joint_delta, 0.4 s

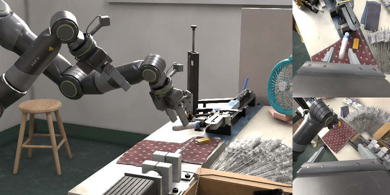R joints 54 -22 85 12 -99 160, 614 129 273, 37 57 -73, 80 -60 -6, 110. L joints 48 16 61 -11 -94 -119, 701 381 102, 24 44 -86, 88 -47 0, 47. Torso joints 669. Camera 1244 -1006 549, -42 88 -24, 90 43 -1

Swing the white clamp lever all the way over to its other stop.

R500499501499499500500 L456511536525531452500
